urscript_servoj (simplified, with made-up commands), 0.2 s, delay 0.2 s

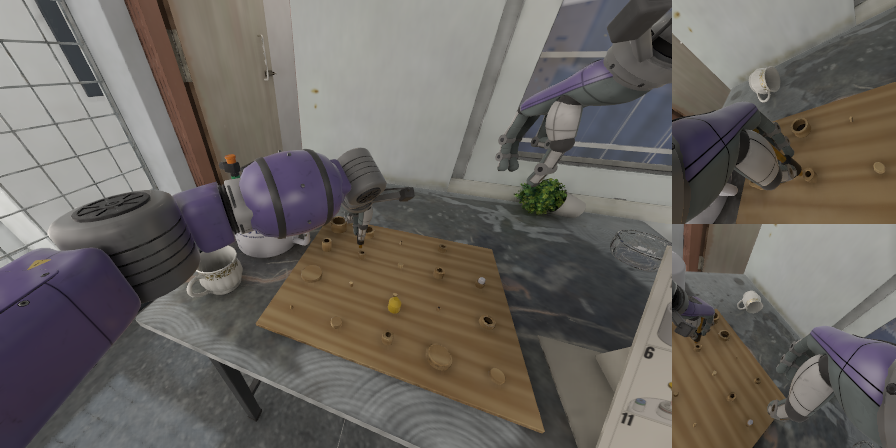R joints 150 69 -83 108 84 -87 39, 521 -301 303, 0 0 -100, 100 0 0, 38, tips 15 20 125, 24 73 126, 6 73 126, -10 40 66. L joints 120 5 -86 71 52 -73 69, 651 -89 91, 0 -5 -100, -100 5 0, 9, tips 16 -35 124, 23 -60 125, 6 -58 125, -10 -41 58. Torso joints 287. Base. Head -3 35. Camera 210 -5 435, 81 -4 -58, -5 -100 0
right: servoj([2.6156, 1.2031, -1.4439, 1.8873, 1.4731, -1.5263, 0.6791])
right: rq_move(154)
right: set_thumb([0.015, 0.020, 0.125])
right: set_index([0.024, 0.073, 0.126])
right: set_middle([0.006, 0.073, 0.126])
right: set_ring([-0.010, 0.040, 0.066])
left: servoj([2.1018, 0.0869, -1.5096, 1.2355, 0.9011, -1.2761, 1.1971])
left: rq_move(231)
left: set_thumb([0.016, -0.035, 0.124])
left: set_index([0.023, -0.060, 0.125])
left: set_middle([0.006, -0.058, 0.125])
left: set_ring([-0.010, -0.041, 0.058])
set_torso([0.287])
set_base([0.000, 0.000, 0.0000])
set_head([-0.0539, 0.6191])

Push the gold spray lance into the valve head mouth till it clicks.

right: rq_move(155)
right: set_ring([-0.010, 0.041, 0.065])
left: servoj([2.0399, 0.3675, -1.3642, 1.4803, 0.9719, -1.1483, 1.2201])
left: rq_move(255)
left: set_thumb([0.017, -0.058, 0.114])
left: set_index([0.021, -0.048, 0.121])
left: set_middle([0.006, -0.047, 0.120])
left: set_ring([-0.010, -0.042, 0.056])
set_base([0.000, 0.000, 0.0001])
set_head([-0.0558, 0.6182])
